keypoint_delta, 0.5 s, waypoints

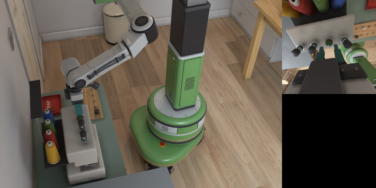R -271 1099 1070, 0 100 0, -25 0 97, 34. Base. Camera 2128, 0 69 73, 100 0 0

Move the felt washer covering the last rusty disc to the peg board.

R500545500500501499500501499
